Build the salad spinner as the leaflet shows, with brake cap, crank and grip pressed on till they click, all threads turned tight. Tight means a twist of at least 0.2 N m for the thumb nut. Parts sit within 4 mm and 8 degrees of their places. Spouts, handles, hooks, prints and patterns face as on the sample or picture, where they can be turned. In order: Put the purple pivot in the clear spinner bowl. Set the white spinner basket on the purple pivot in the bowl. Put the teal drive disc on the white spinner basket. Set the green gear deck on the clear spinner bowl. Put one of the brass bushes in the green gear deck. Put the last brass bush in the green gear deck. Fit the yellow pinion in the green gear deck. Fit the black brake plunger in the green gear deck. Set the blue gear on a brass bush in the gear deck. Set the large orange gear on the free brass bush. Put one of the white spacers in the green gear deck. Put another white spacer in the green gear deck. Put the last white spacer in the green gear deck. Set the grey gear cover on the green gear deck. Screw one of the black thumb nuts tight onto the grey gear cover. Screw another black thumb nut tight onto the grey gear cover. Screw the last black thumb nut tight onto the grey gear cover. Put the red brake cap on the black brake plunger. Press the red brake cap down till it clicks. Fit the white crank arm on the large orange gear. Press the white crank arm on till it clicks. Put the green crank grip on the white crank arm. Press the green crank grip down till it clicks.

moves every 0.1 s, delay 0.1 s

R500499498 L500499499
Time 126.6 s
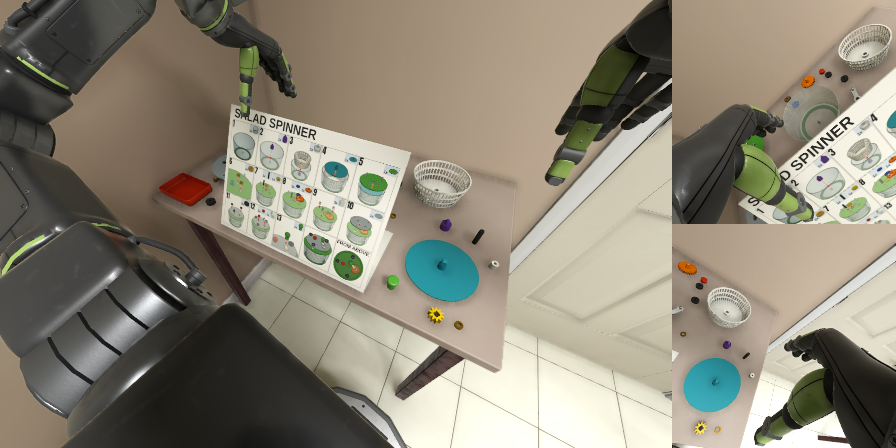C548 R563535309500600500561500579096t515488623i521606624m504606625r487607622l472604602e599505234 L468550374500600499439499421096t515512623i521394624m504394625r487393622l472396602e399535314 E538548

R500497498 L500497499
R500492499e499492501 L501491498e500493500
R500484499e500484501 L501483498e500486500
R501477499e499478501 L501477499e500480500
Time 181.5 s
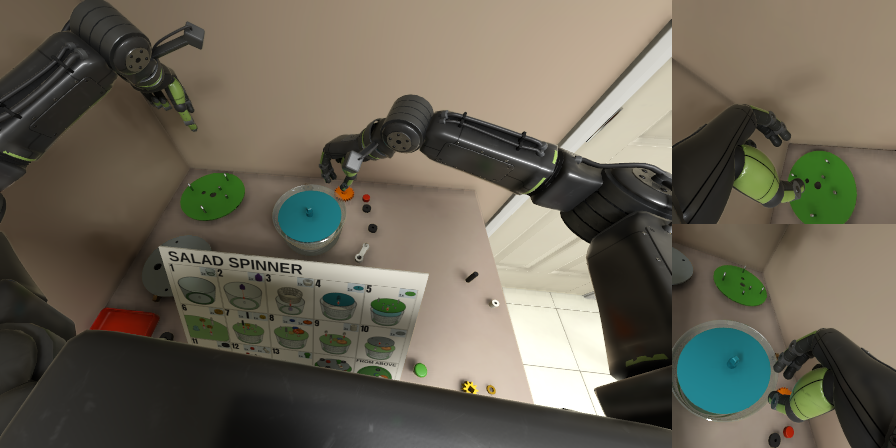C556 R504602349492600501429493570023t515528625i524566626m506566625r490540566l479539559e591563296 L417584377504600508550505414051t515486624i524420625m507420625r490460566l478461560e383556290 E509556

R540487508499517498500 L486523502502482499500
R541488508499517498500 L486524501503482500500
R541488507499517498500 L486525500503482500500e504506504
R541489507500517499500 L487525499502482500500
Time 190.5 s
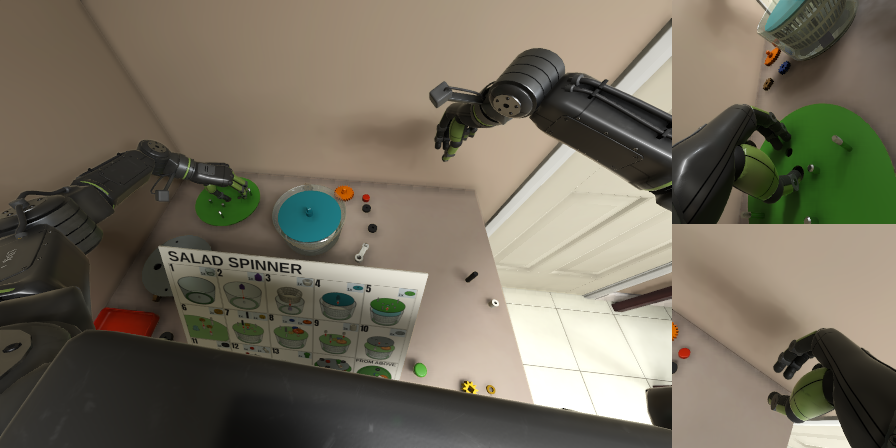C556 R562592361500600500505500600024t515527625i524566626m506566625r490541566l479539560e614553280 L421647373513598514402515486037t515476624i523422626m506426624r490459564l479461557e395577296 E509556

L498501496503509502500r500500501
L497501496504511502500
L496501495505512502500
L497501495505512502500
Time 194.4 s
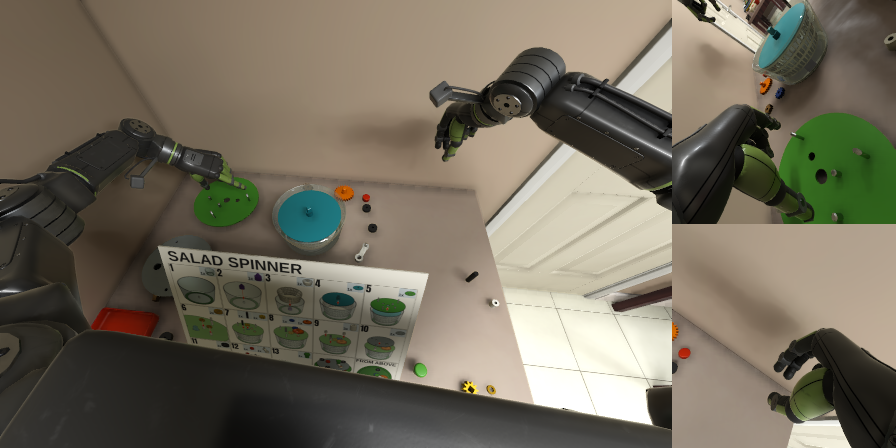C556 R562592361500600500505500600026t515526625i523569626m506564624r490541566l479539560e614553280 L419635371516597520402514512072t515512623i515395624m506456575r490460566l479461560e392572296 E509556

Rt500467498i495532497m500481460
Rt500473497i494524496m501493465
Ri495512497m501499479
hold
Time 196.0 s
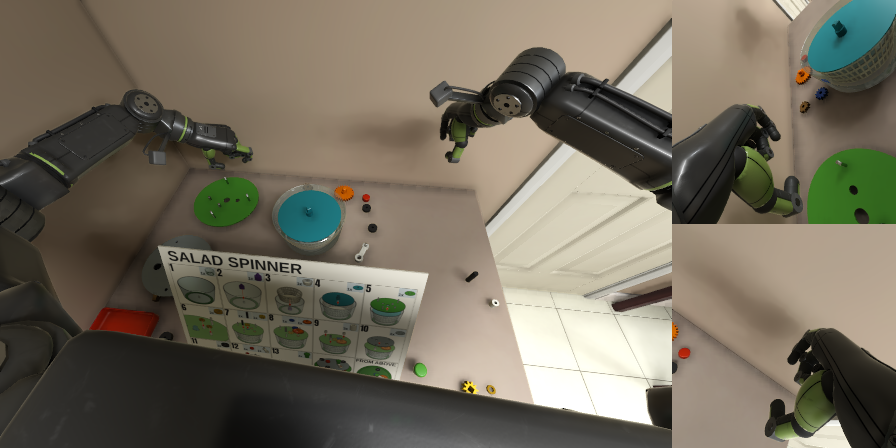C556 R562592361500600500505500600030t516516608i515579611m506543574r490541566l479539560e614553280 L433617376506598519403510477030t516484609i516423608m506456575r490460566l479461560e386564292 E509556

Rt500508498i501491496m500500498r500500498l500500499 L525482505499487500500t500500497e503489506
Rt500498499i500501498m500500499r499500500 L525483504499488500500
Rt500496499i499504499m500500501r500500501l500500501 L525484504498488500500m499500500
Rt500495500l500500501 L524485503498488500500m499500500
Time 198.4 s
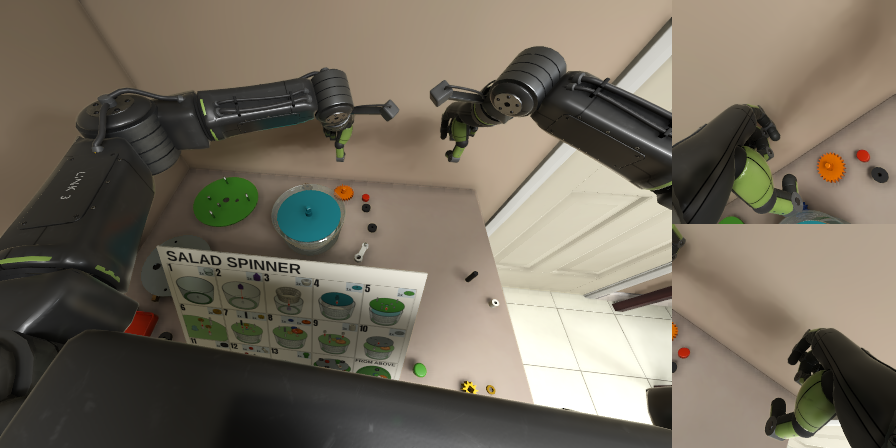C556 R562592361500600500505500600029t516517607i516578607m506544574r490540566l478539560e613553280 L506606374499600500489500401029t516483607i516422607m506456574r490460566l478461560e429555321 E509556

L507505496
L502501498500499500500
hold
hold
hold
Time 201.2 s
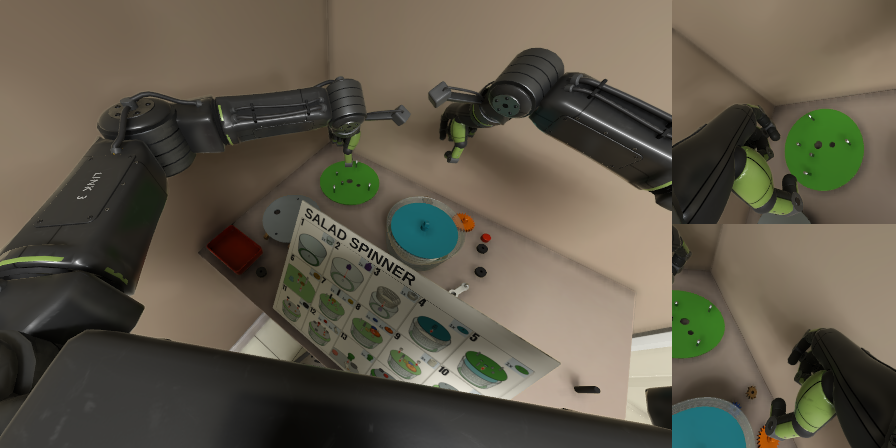C556 R562592360500600500505500600029t516517607i516578607m506544574r490540566l478539560e614553279 L509608373500600500495500400029t516483607i516422607m506456574r490460566l478461560e437556322 E509556

B500501511
hold
hold
hold
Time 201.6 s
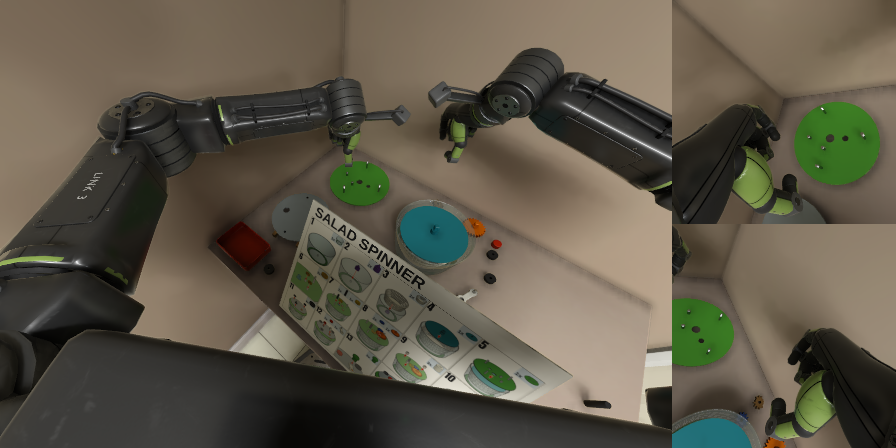C556 R562592361500600500505500600029t516517607i516578607m506544574r490540566l478539560e613553280 L509608373499600500495500400029t516483607i516422607m506456574r490460566l478461560e435556321 E509556

hold
hold
R496504504 L496503502500500499500
R494511509500500501500 L493508506
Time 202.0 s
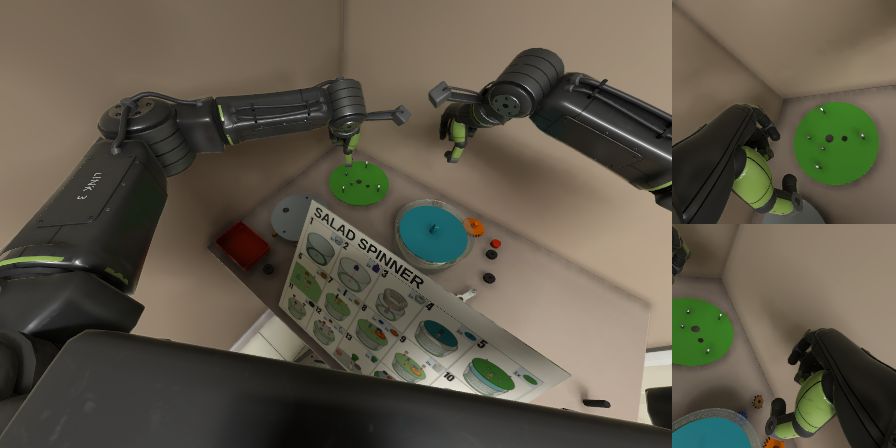C556 R562592361500600500505500600029t516517607i516578607m506544574r490540566l478539560e613553280 L509608373499600500495500400029t516483607i516422607m506456574r490460566l478461560e435556321 E509556

R490522517500499503500 L488515511500499498500
R486530525500499503500 L484520515500499496500
R484535529500499503500 L481523518500499495500
R483536530501499504500 L480524519500499496500
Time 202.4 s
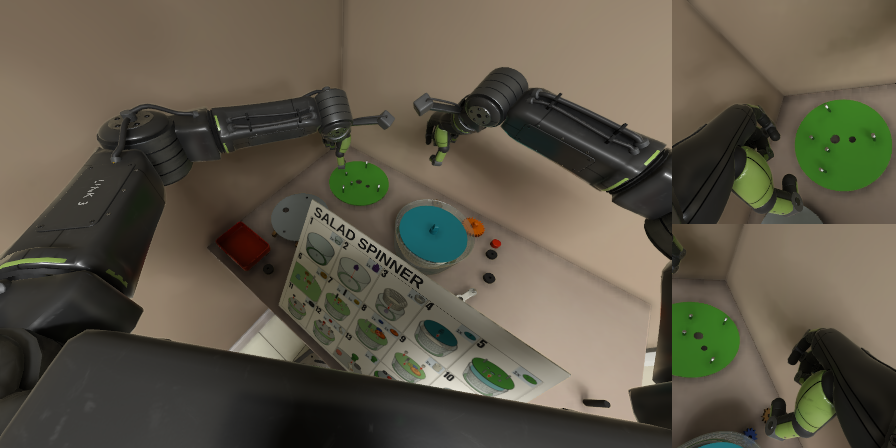C556 R557603370496600499504501600029t516517607i516578607m506544574r490540566l478539560e608558285 L504615379504600500496500400029t516483607i516422607m506456574r490460566l478461560e431560321 E509556

R484538529501499504500 L481525519500499496500
R485539528501499504500e470518517 L482526518500499496500
R486540526501499504500 L484528515500499495500
R487541523501499504500 L487530512501499495500e499514496
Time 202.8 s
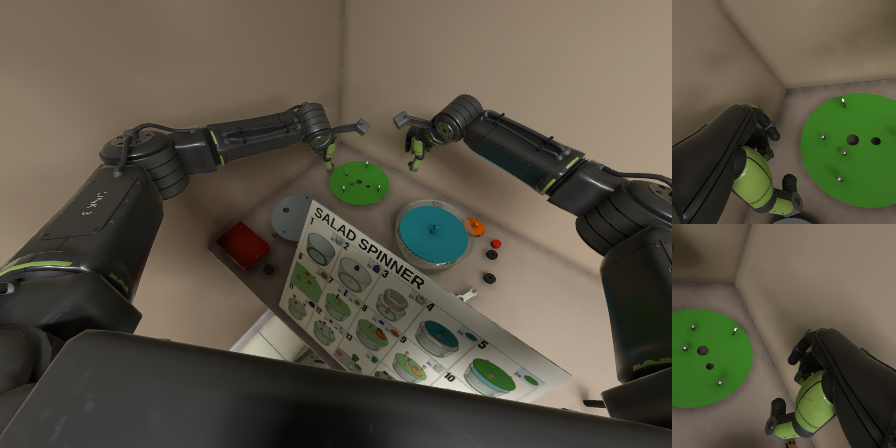C556 R551620383490600499502501600029t516517607i516578607m506544574r490540566l478539560e597566292 L496627387510600499497499400029t516483607i516422607m506456574r490460566l478461560e428566318 E509556

R490543517501499504500 L490531508501499496500
R494542512501500504500 L494529505500499496500
R497533506501500503500 L497524501
R498521502 L499515500501500498500
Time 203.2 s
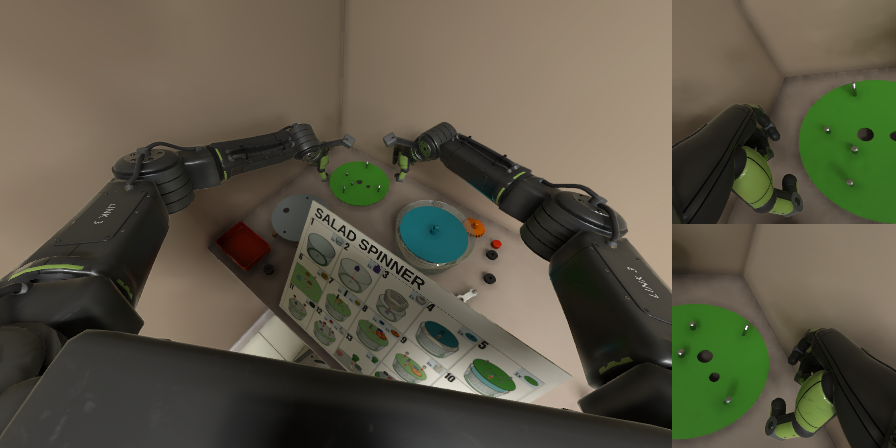C556 R547639390484599499501501600029t516517607i516578607m506544574r490540566l478539560e584575296 L493641391516599499499499400029t516483607i516422607m506456574r490460566l478461560e428573316 E509556

R499508500 L500506499
R500502499
hold
hold
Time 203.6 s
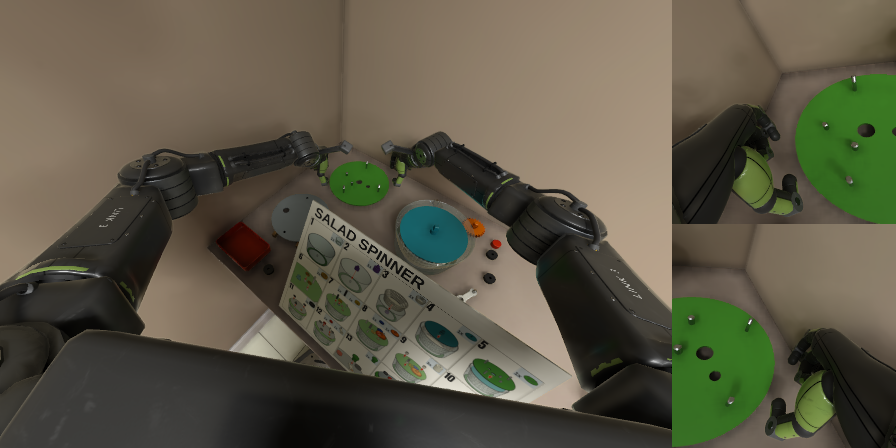C556 R547643391484599500501500600029t516517607i516578607m506544574r490540566l478539560e580578296 L493644391517598500499500400029t516483607i516422607m506456574r490460566l478461560e429575316 E509556

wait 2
R500498498
R500498497 L501498498
hold
R501498498 L501498499
hold
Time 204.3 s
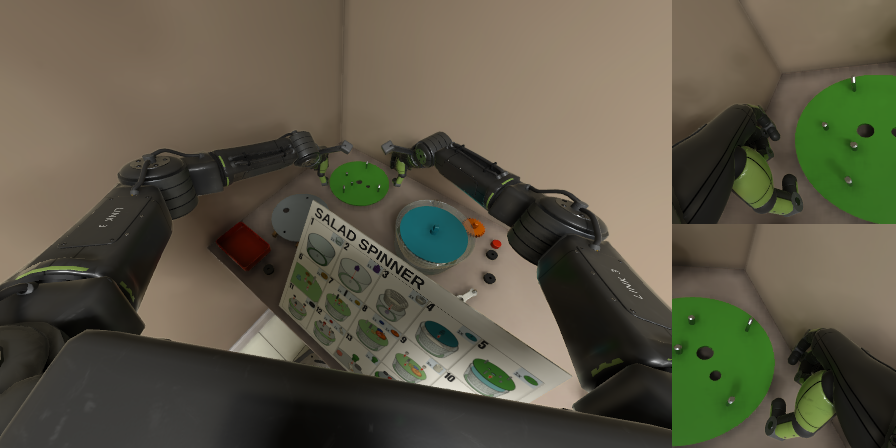C556 R547643390484599500501500600029t516517607i516578607m506544574r490540566l478539560e581578296 L493644391517599500499500400029t516483607i516422607m506456574r490460566l478461560e429575316 E509556

hold
Le503495503
Le503486505
Le506482507
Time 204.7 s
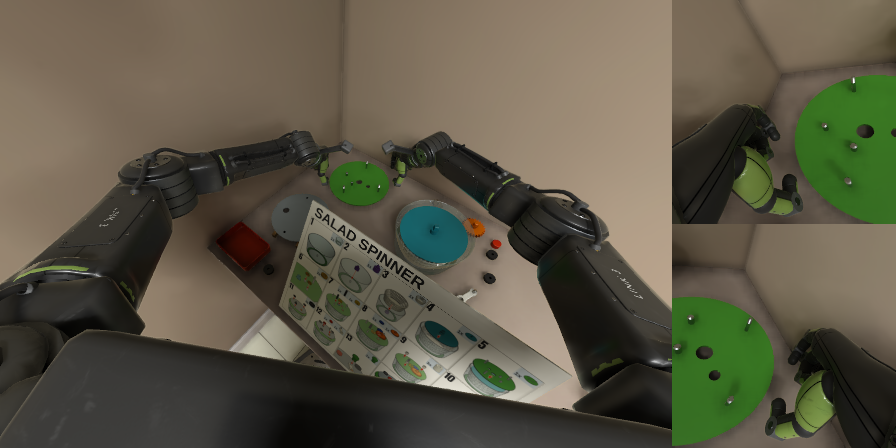C556 R547642391484599500501500600029t516517607i516578607m506544574r490540566l478539560e581578296 L493643391517599500499500400029t516483607i516422607m506456574r490460566l478461560e429574316 E509556

L501498498e506481506
Le508482506
Le511482507
Le510481505
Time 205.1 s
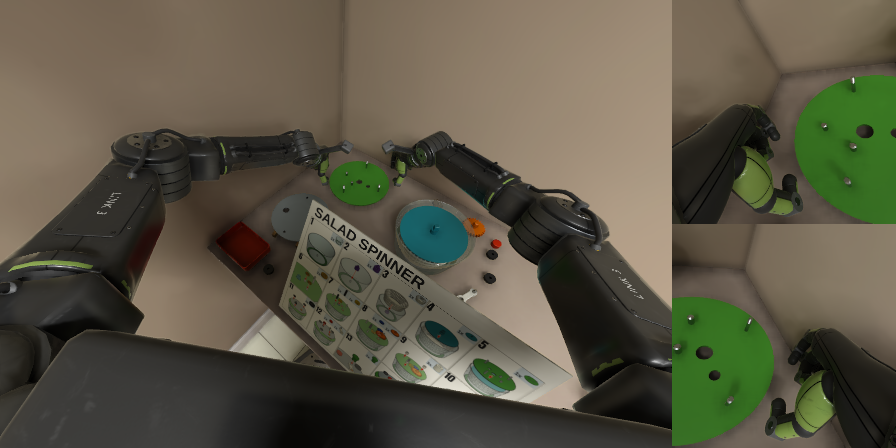C556 R547642390484599500501500600029t516517607i516578607m506544574r490540566l478539560e581578296 L493643391517599500499500400029t516483607i516422607m506456574r490460566l478461560e430566319 E509556

Le513483506
Le512483504
hold
Le506495501
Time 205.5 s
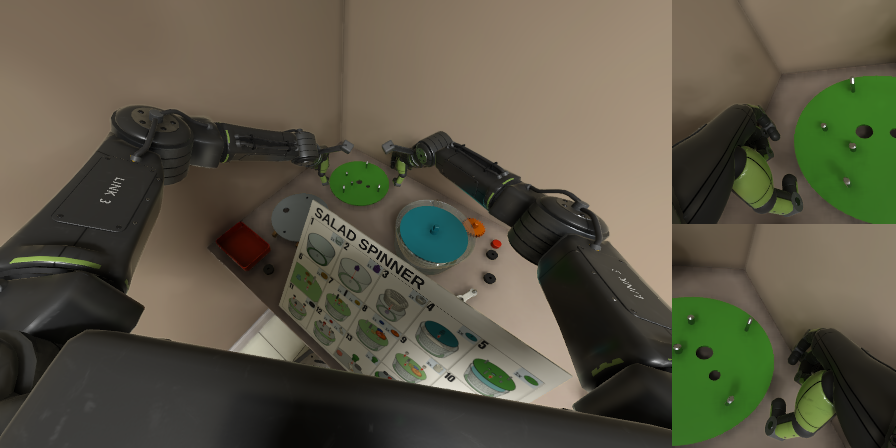C556 R547642390484599500501500600029t516517607i516578607m506544574r490540566l478539560e581578296 L493643391517599500499500400029t516483607i516422607m506456574r490460566l478461560e434558321 E509556

hold
hold
hold
hold
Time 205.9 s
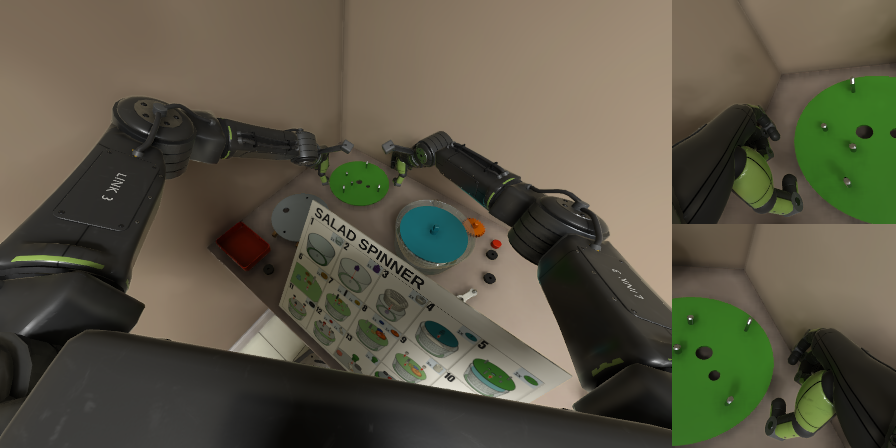C556 R547642391484599500501500600029t516517607i516578607m506544574r490540566l478539560e581578296 L493643391517599500499500400029t516483607i516422607m506456574r490460566l478461560e436556321 E509556

Re498496502
Re499490504
R500498498e499487505
Re498487505
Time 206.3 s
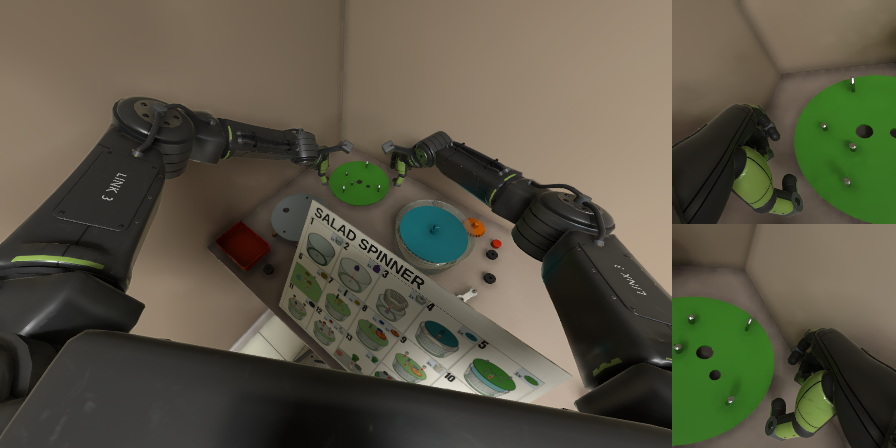C556 R547642390484599500501500600029t516517607i516578607m506544574r490540566l478539560e581576297 L493643391517599500499500400029t516483607i516422607m506456574r490460566l478461560e435556321 E509556

Re497487505
R500499498e496488505
Re496490503
hold
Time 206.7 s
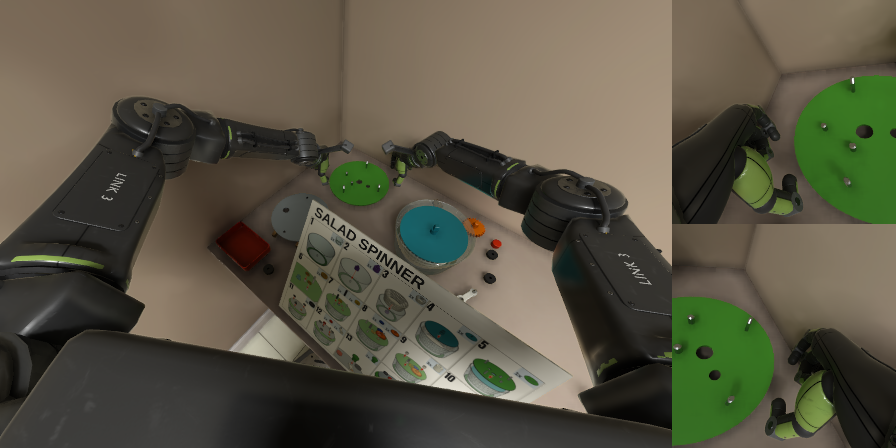C556 R547642390484599500501500600029t516517607i516578607m506544574r490540566l478539560e581570298 L493643391517599500499500400029t516483607i516422607m506456574r490460566l478461560e435556321 E509556

hold
hold
R500503498 L500503498
R500508499500500501500 L499508498
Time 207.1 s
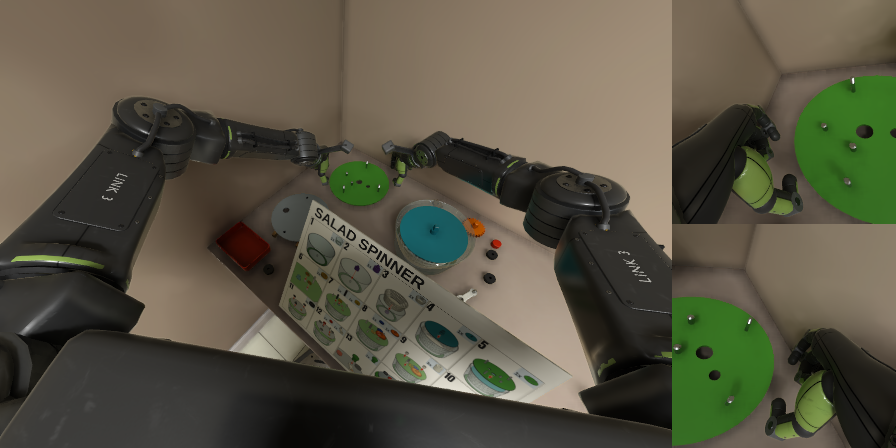C556 R547642391484599500501500600029t516517607i516578607m506544574r490540566l478539560e581569299 L493643391517599500499500400029t516483607i516422607m506456574r490460566l478461560e435556321 E509556

R501514499 L498515498e502516498
R501518499 L497520499e502523497
R500517499 L498520498e504521497
R499514498 L500515498
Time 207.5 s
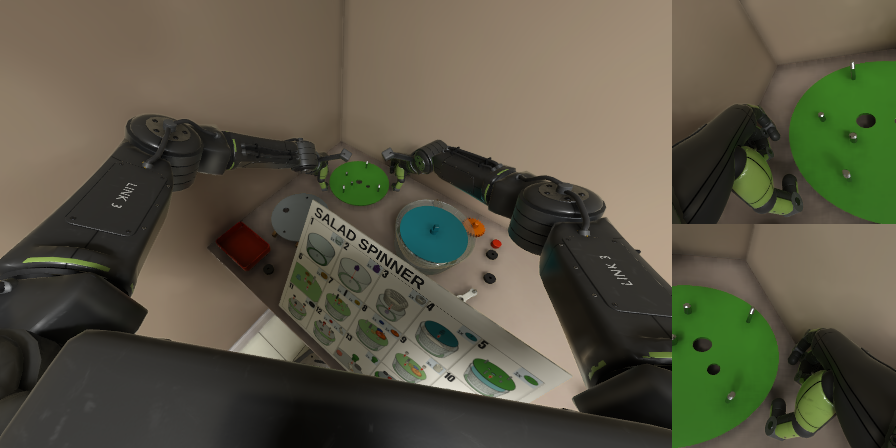C556 R547649391483599500501500600029t516517607i516578607m506544574r490540566l478539560e578573299 L492651391517599500499500400029t516483607i516422607m506456574r490460566l478461560e436562320 E509556

R500509498 L500509498
R500504497 L500505498
R500501498
hold
